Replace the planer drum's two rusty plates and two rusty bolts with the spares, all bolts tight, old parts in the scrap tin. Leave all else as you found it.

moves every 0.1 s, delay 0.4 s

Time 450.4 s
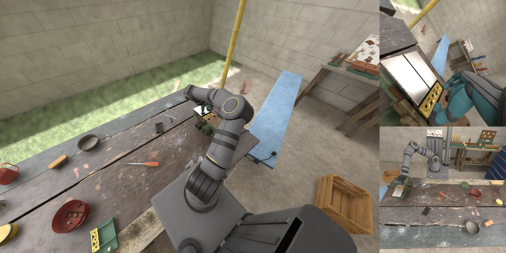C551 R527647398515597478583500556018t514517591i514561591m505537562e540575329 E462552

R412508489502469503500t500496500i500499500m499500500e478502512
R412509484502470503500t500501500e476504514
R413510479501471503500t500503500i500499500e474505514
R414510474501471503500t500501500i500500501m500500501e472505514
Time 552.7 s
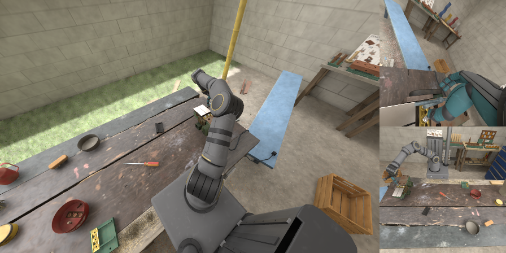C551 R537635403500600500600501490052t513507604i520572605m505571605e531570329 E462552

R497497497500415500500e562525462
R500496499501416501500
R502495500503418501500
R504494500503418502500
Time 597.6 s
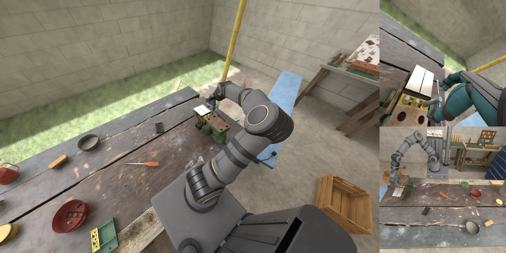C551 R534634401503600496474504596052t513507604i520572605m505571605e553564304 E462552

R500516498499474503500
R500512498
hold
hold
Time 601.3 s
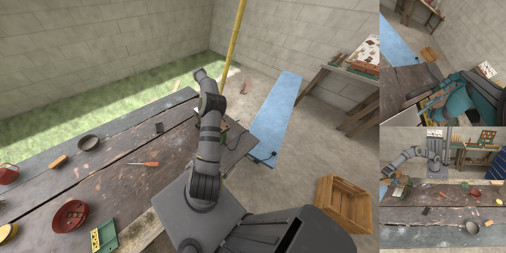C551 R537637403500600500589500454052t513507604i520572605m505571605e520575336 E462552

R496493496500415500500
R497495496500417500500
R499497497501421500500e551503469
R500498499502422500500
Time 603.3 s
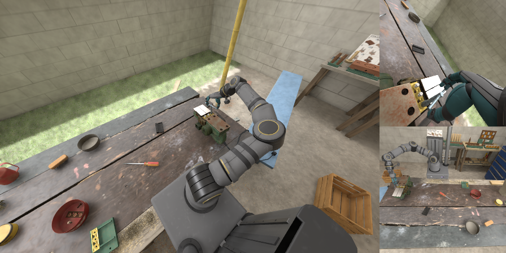C551 R535635402502600501423501563055t513507604i520572605m505577605e564583310 E462552

R504489504505581500500
R504489505505584498500e449499526
R505491505504586497500e467514536
R505494505503587496500e478527546
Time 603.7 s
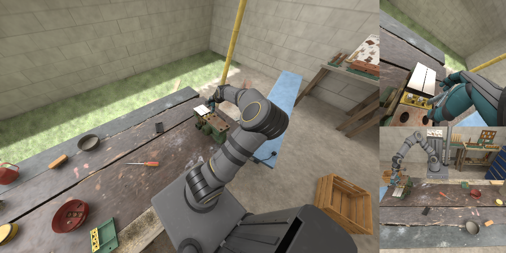C551 R534640401501600495497505600052t513507604i520572605m505570606e543558307 E462552

R504496503502587496500e483537553
R502498501501587497500e485548557
R501499499500587498500
R500501498499579498500
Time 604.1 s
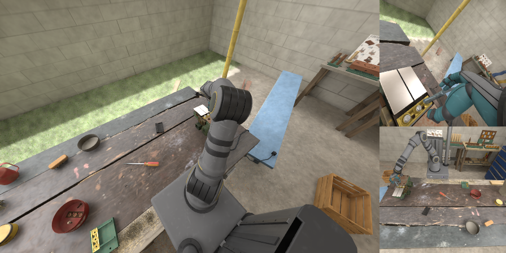C551 R535638402498600497572503569052t513507604i520572605m505572605e524554314 E462552

R499501498499557498500
hold
R498500498
hold
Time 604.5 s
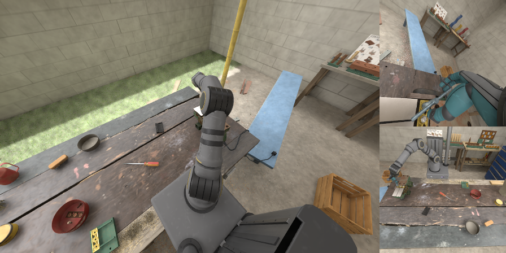C551 R537637403499600501599501487052t513507604i520572605m505572605e520566329 E462552

R499500499500502500500
hold
hold
R500499501500476500500
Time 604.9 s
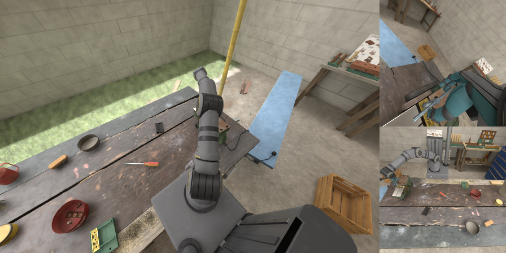C551 R537637403500600500582500443052t513507604i520572605m505572605e517579338 E462552

R499498501500451500500e505455469
R498495501500429500500
R497492499500420500500
R496490499500416500500
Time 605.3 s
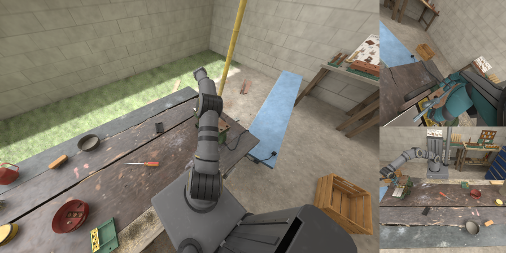C551 R536637403500600500581500441052t513507604i520572605m505572605e517579338 E462552

R495490498500416500500
R495492497500417500500e516467446
R496494496500419500500e521477454
R497496496500422500500e532489464
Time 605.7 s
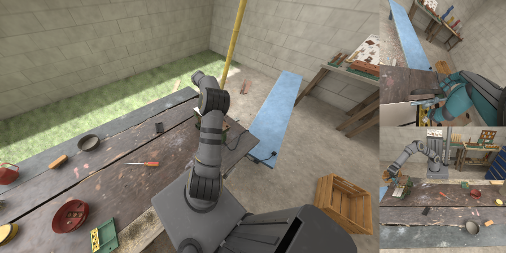C551 R537636403500600500600500495052t513507604i520572605m505572605e519565328 E462552

R499497498501426500500e549502473
R500498499501426500500
R502497500502424501500
R503493501503420502500
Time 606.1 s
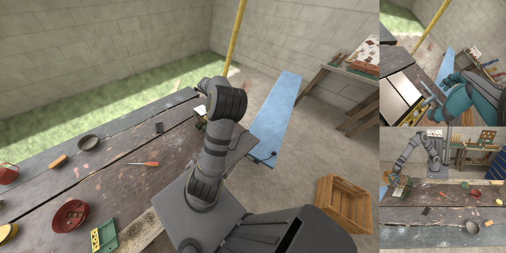C551 R535634403499600499568502573052t513507604i520572605m505572605e524553312 E462552

R505491501503417504500
R506492500503416504500
R506498499501415504500
R505505498500426504500
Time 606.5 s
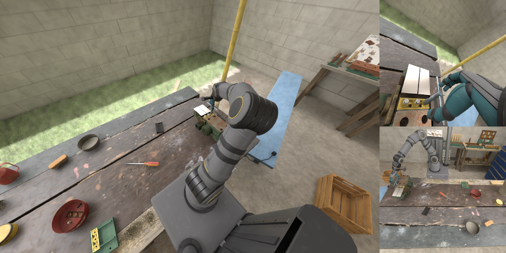C551 R534635401502600496496504600052t513507604i520572605m505572605e541556305 E462552

R502513498499449503500
R500515499499483503500e501523513
R499512499499523501500
R498506500500554501500
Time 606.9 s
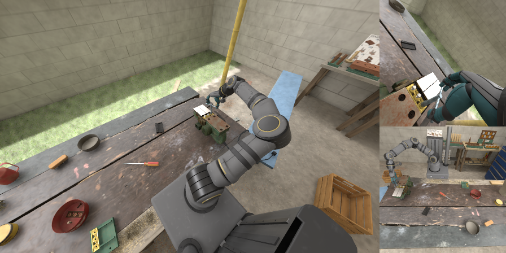C551 R535633402503600500422503562052t513507604i520572605m505572605e562578310 E462552

R498502500500573500500
R497501501500581501500
R497503501500584501500
R498504501501583501500
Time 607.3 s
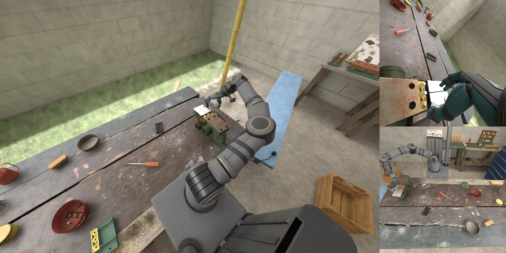C551 R536636401501600500405501532052t513507604i520572605m505572605e562588317 E462552

R500500501502578500500
R503494503504573500500e407460510
R504489504505573499500e427480513
R504489505505576499500
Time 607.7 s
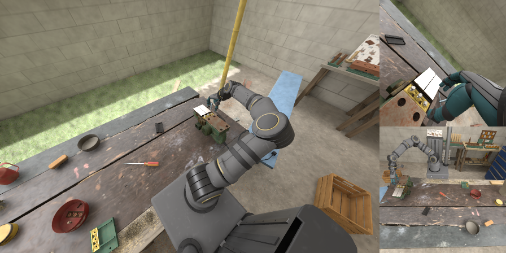C551 R534637402502600498454503589052t513507604i520572605m505572605e556568306 E462552

R504491505504581498500
R504493505503584497500
R503496504502586496500
R502498502501586497500
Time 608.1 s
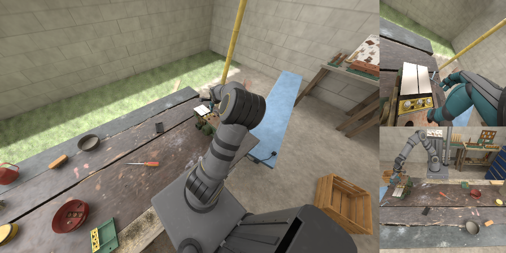C551 R535639401499600496530504595052t513507604i520572605m505572605e529553309 E462552

R501499500500586497500e488554557
R500499499499585498500
R499500498499568499500
R498501498499543499500
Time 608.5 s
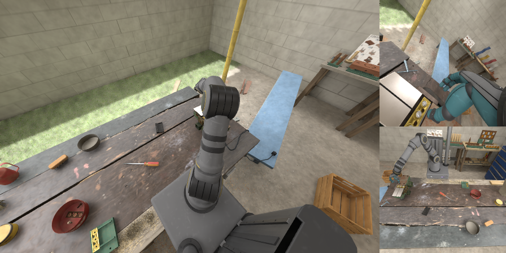C551 R536637403498600499591502541052t513507604i520572605m505572605e519557319 E462552

R497500498499504499500
R498499499499467499500
R497496500500439500500e504448460
R497493500500424500500
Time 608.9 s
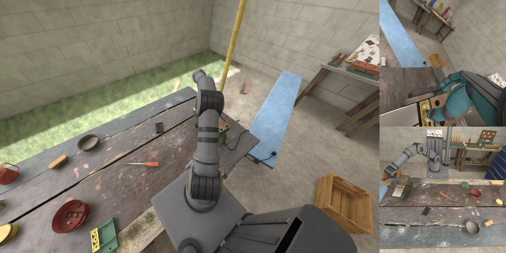C551 R537637403499600501591501458052t513507604i520572605m505572605e516573335 E462552

R496491499500418500500
R495490498500416500500
R495491497500417500500
R496492496500420500500
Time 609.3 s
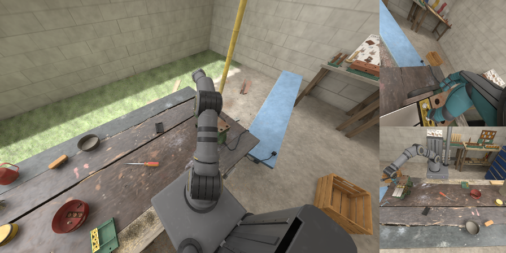C551 R537637403500600500595500469052t513507604i520572605m505572605e516570333 E462552

R497494497500424500500e526484463
R499496498501429500500e539495472
R501498499501432500500e557507480
R501499500502429500500
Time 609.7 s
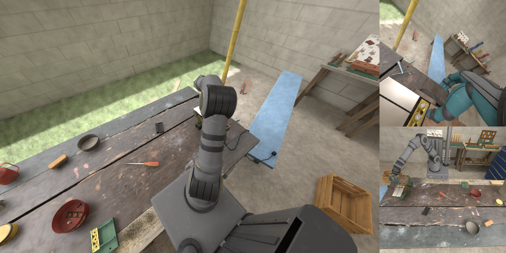C551 R536635403499600499586501551052t513507604i520572605m505572605e519555316 E462552

R502496500502424501500
R503493501503420503500
R505490501503417504500
R506493500502416504500
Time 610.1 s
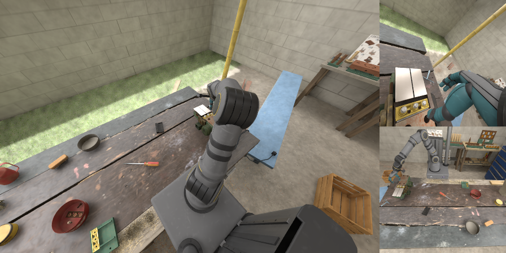C551 R534634402500600497525503597052t513507604i520572605m505572605e528552307 E462552

R506499499501417504500
R504508498500435504500
R502515498499458503500
R501515498
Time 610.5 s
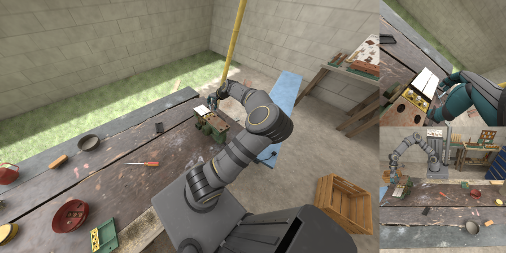C551 R534634401503600498448504585052t513507604i520572605m505572605e554566306 E462552

hold
hold
hold
hold
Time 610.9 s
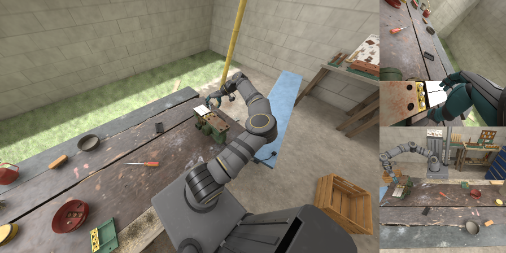C551 R535634401501600501404501528052t513507604i520572605m505572605e560585318 E462552

hold
R499500500
hold
hold
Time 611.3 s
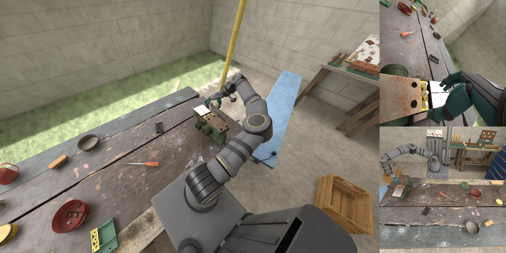C551 R536637401500600500402500521052t513507604i520572605m505572605e559587321 E462552

B496500500
B485500500
B470500500
B455500500
B445500500
B441500500
B443500500
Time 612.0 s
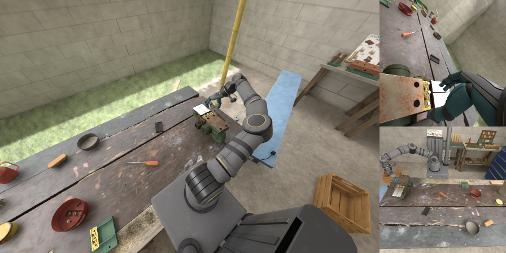C552 R536637401501600499402501521052t513507604i520572605m505572605e559587321 E462552

B449500500
B461500500
B477500500
B492498500
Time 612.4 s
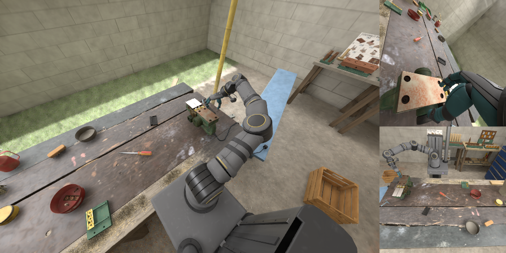C551 R536637401500600500402500522052t513507604i520572605m505572605e557587323 E462552

B499491500
B501481500
B500470500
B500459500
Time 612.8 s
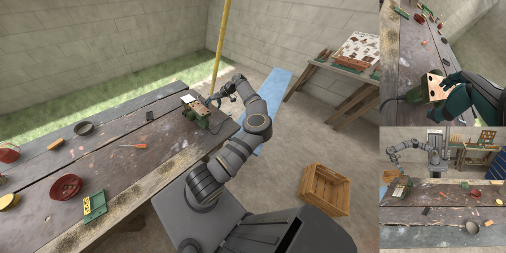C551 R535637402500600500402500522052t513507604i520572605m505572605e558587322 E462552

B500450500
B500442500
B500436500
B500432500
